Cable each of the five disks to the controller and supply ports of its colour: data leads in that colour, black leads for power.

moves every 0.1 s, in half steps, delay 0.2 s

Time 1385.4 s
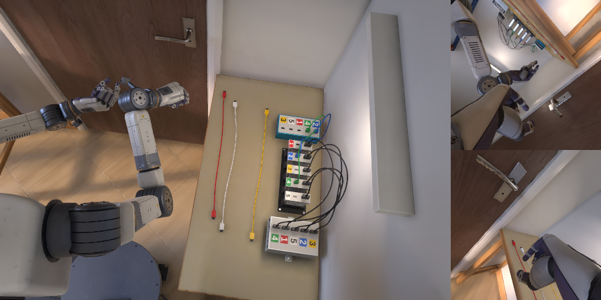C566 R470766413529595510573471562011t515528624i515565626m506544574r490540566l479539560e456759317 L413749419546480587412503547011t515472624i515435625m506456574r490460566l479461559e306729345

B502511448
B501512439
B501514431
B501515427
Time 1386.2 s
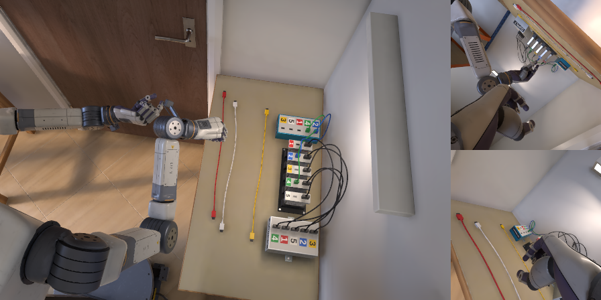C566 R508766373531595498590471532011t515528624i515565626m506544574r490540566l479539560e460759289 L457749399574480564435503576011t515472624i515435625m506456574r490460566l479461559e330729369

B498510446
B497508457
B498506470
B499503484
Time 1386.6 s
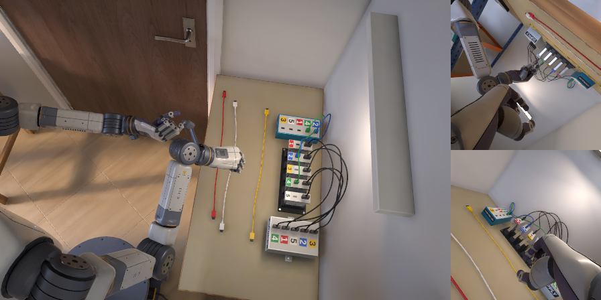C566 R519766350530595493594471517011t515528624i515565626m506544574r490540566l479539560e458759275 L474749384584480551449503586011t515472624i515435625m506456574r490460566l479461559e343729375

hold
hold
hold
hold
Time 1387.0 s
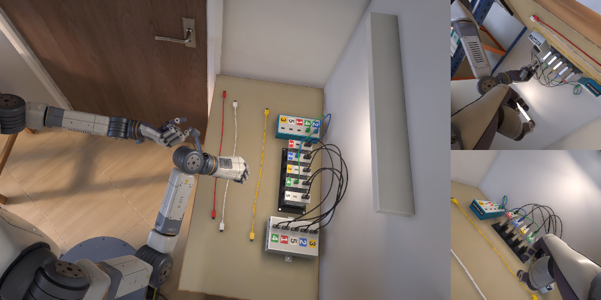C566 R521766346530595493595471514011t515528624i515565626m506544574r490540566l479539560e458759273 L476749381585480549451503587011t515472624i515435625m506456574r490460566l479461559e346729376

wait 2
Rt500496501i499506501
Rt500484502i499520502
Rt500470501i500532500
Rt501466498i501533497
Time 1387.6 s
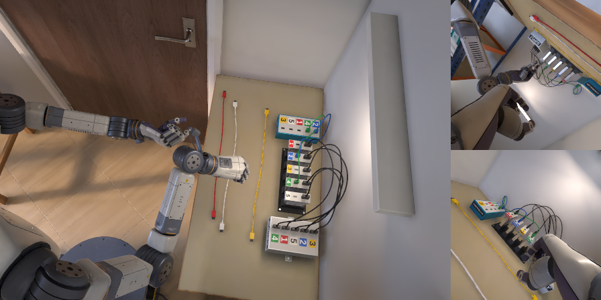C566 R521766346530595492595471514015t515526625i515568626m506544574r490540566l479539560e458759273 L476749381585480549451503587011t515472624i515435625m506456574r490460566l479461559e345729376

Rt500475496i501522496
Rt500487497
hold
hold
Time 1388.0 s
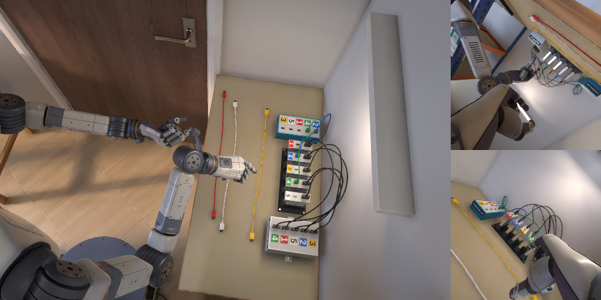C566 R521766346530595492595471514068t515491624i515604624m506544574r490540566l479539560e458759273 L476749381585480549451503587011t515472624i515435625m506456574r490460566l479461559e345729376

R506514483499498496500t500510502i500495502
R511528463497498493500t500516501i500489502
R518544441493496488500t500515499i500489501
R522552429492496486500t500510495i500488497
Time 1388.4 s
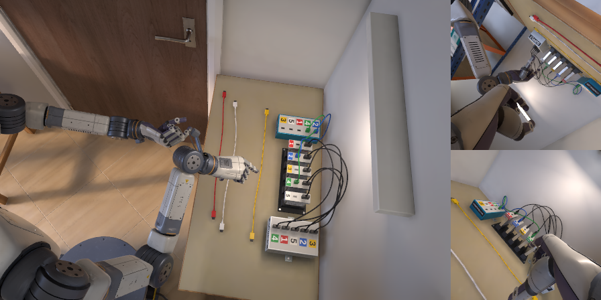C566 R521767344531595492594470515065t515493624i515603625m506544574r490540566l479539560e458760268 L476749381585481549451503587011t515472624i515435625m506456574r490460566l479461559e345729376

R522564414492496484500t501509488i500489491
R518572407488500485500t501510484i501486482
R500570406484506493500t501510487i501489485e484504416
R480560415482514505500t501513493i501490492
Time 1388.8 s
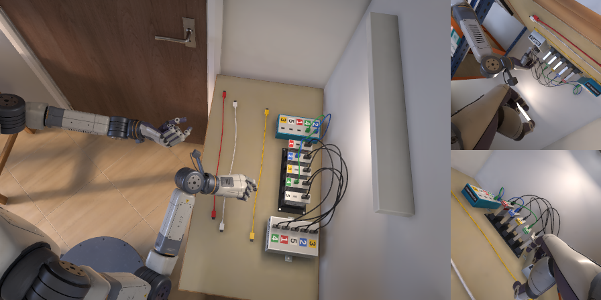C566 R526778328541590487590462519039t516510617i515585620m506544574r490540566l479539560e456762250 L476749381585481549451503587011t515472624i515435625m506456574r490460566l479461559e346729376

R453530452484524519500t500508499i500497500
R434502489486532531500t500504499i501495499m500499499r500500499l500500499
R422486520489534539500i501495499m500499500r500501500l500499500
R423486528490532540500m500500501
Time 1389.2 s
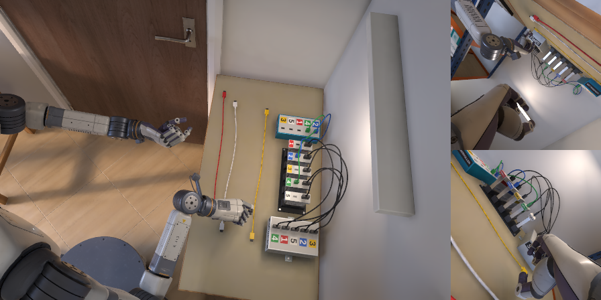C566 R520788314533591473594469512021t517523607i516574609m506544574r490540566l479539560e450764248 L476749381585480549451503587011t515472624i515435625m506456574r490460566l479461559e345729376

R431500527492528535500t500501500
R444516522494524528500t500501500i500498500
R465530514495516519500t501508498i501492497m500500498r500500498l500501498
R484532508497508510500t500502499i500497499m500500499r500500499l500501500
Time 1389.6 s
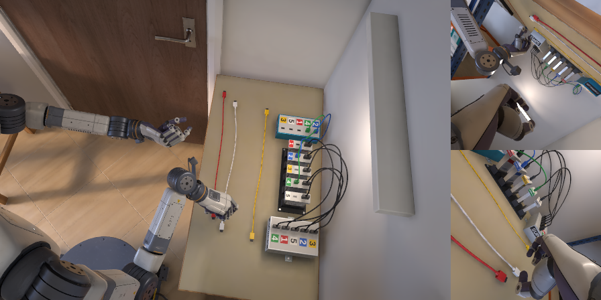C566 R504787318503593465600494493018t516523606i517569607m506544574r490541566l479539560e445765265 L476749381585480549451503587011t515472624i515435625m506456574r490460566l479461559e345729376

R494522502t501500500i500502501m500500501r500499500
R498508501m500500501l500500501
Rt500499501r500500501
hold
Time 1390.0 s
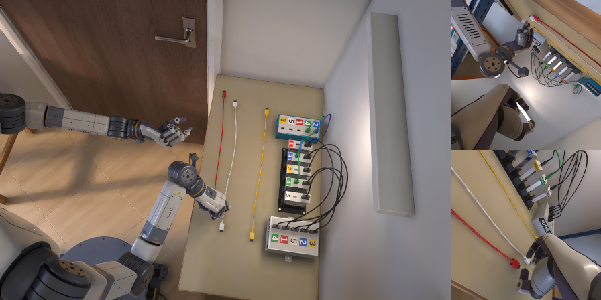C566 R500792320495593463599500487014t517526606i518567607m506544574r490540566l479539559e443765267 L476749381585481549451503587011t515472624i515435625m506456574r490460566l479461559e345729376

hold
R502510499500494500500e507500491
R502520499500488500500
R504532499498486501500
R504536500500488500500
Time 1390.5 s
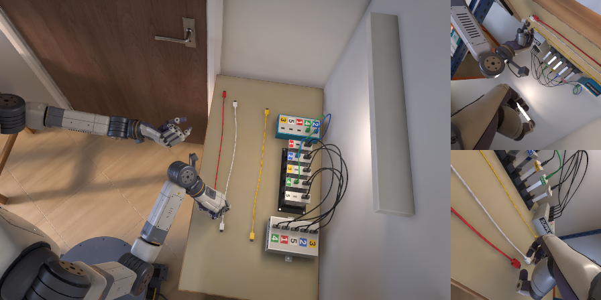C566 R501793320496593463599500490015t517526606i518568608m506544574r490540566l478539560e444765265 L476749381585480549451503587011t515472624i515435625m506456574r490460566l479461559e345729376

R502534499500492500500
R500526500
R500518500500498500500
R500512500
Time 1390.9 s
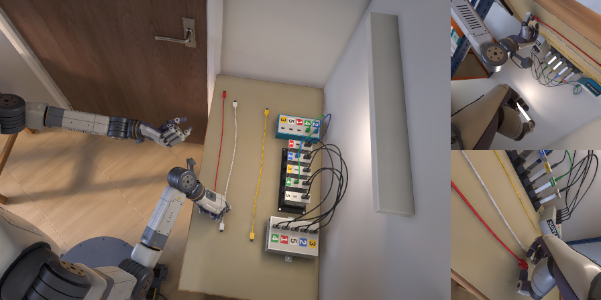C566 R501800319499593462600500497015t517526606i518568608m506544574r490540566l478539560e443765263 L476749381585480549451503587011t515472624i515435625m506456574r490460566l479461559e345729376

R500510500
hold
Rt501505500i500496501
hold
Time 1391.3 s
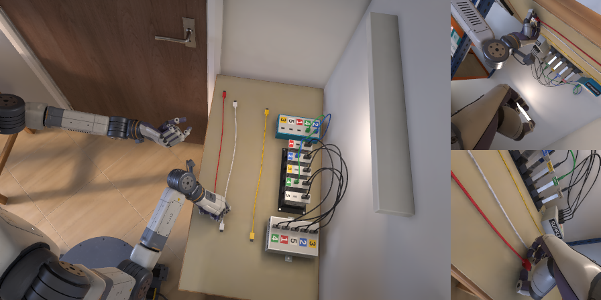C566 R501801320500593462600499497015t517526606i517568607m506544574r490540566l478539560e443765263 L476748381585480549451503587011t515472624i515435625m506456574r490460566l479461559e345729376

hold
Ri500496501
Ri500496501
hold
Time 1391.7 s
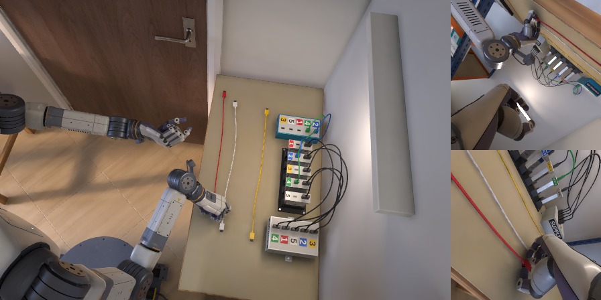C566 R502801319500593463600499497011t517529606i517566607m506544574r490540566l478539560e443765263 L476749381585480549451503587011t515472624i515435625m506456574r490460566l479461559e346729376

Rt500497501i501496501
Ri501496501
Rt500497500i501495500
Rt500503499i500497499
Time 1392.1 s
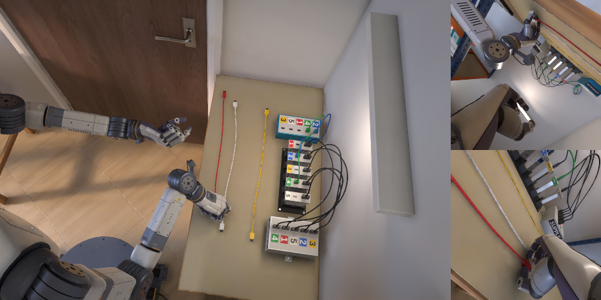C566 R502801319500593463600499497010t517530606i518565607m506544574r490540566l478539560e443765263 L476749381585480549451503587011t515472624i515435625m506456574r490460566l479461559e346729376

Rt501510496i501491496m500500497r500500497l501500498
Rt502516493i503486493
Rt502515494i503486494m500500497r500500497l501500497
R496502501m500500497r500500497
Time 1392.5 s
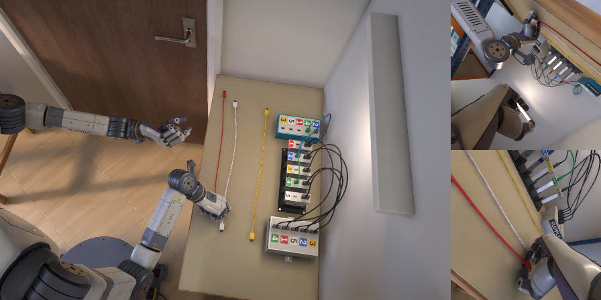C566 R502801320500593463600499497004t518534604i518562605m506544572r490540565l479539559e443766263 L476749381585480549451503587011t515472624i515435625m506456574r490460566l479461559e345729376

R496498501m500500497r500500497l500500498
R497494503t501513493i501486493m500500497r500500497l500500498
R499488503t501513492i501485492m500500497r500500497l500500498
R498480501t501512493i501486493m500500497l500501498
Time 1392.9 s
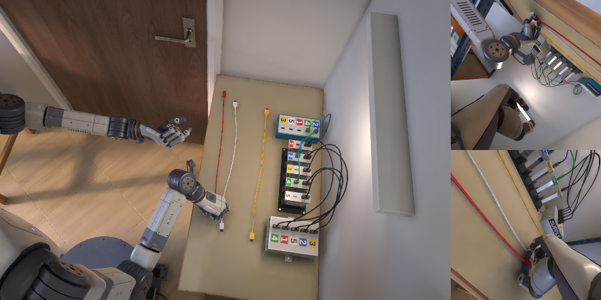C566 R501801319499593462600500497002t518536605i520562607m506544569r490540561l479539556e443766263 L476749381585480549451503587011t515472624i515435625m506456574r490460566l479461559e345729376

R500480500t501508496i502490496m500500497r500501497l500501498
R500486500t500505497i501493497m500500497l500501498
Rl500501498
Rm500501498r499501499
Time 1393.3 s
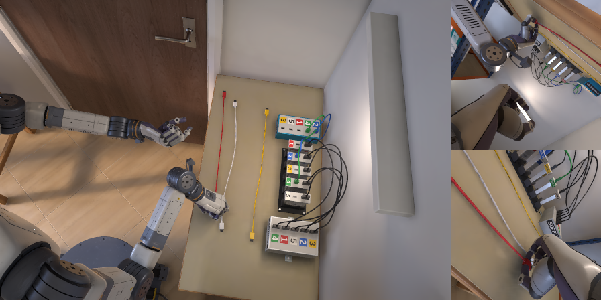C566 R501798320499593462600500498002t518535606i518561607m506544565r491541558l479540553e444765263 L476749381585480549451503587011t515472624i515435625m506456574r490460566l479461559e345729376

Rt500507497i501493497r499501499l500501499
hold
hold
R501482502503500501500t501507497r500502499 L496512495495506498500
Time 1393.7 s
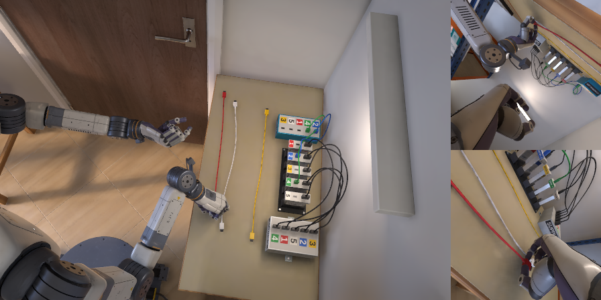C566 R501797320499593462600500497003t518535606i518561607m506545563r490542557l478542551e444765263 L476749381585480549451503587011t515472624i515435625m506456574r490460566l479461559e345729376

R501462504506500504500 L489524489492514495500
R507452512517498511500 L483540479486520492500
R509458522530494516500 L481550469481526490500
R512474530538494520500 L483558457475526490500
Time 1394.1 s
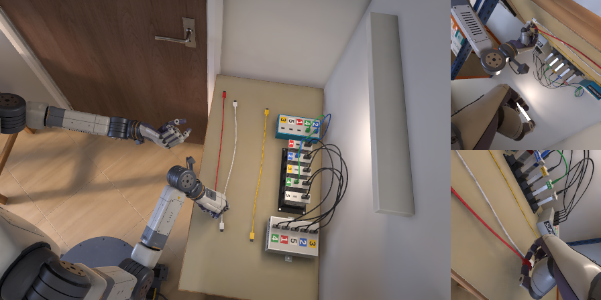C566 R501792320497594465600502498003t518535606i518561607m506545562r490543556l478542551e444765264 L475752379588480544457508590011t515472624i515435625m506456574r490460566l479461559e347729376

R515490533541494523500e513498490 L486560447474526493500
R515506533542492525500e531496475 L492558435471520498500
R514512531544492526500t501508496i501492496e539494461 L497552426473514502500
R512516530544494526500t502510495i502490495e535492458 L503542415473506508500
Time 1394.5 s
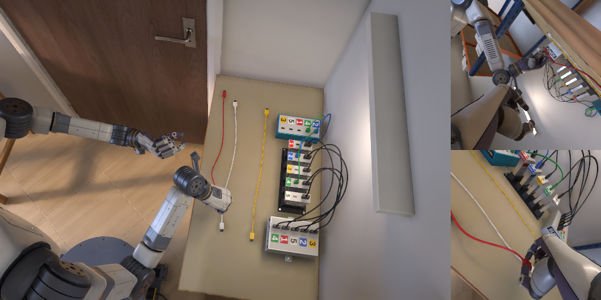C566 R503788327485598490599516504003t518535606i518561607m506545562r490543556l478542551e447765263 L471763370593482531474525593011t515472624i515435625m506456574r490460566l479461559e351733371

R510514531543498528500t501511494i502489494e524494469 L510532410475498512500
R505510530540502532500t502513493i503488493 L518522409477492518500
R500502528537506535500t502515492i503486492 L525518409480486521500
R492490523530512538500t501514493i502487493e497500514 L532512412482484524500e496546452
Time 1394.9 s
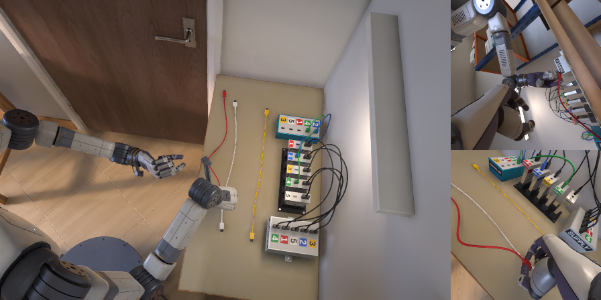C566 R505791335467593518594531515003t518534606i518560607m506545562r490543556l478542551e452764257 L473772353595494531474541588011t515472624i515435625m506456574r490460566l479461559e351741365

R484478515520516540500t501508496i499491495l500500499e511496506 L539514418482484524500
R479468506510520537500t501506497i499493496e512496508 L552516435485488521500
R474464499503520535500e514496508 L560520455487490516500
R478468498498518527500e514494503 L556516483491494510500
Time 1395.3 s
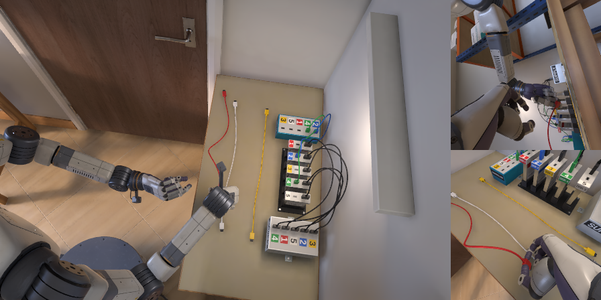C566 R502787340447576538585551514003t518535606i518560608m506545562r490543556l478542551e453763259 L479776336590513541458546578011t515472624i515435625m506456574r490460566l479461559e352750353

R484474498495512519500t501508496e515494501 L543512500496496506500
R490486497495506510500t501507497i501493497e509496501 L522506507
Re504500500
hold
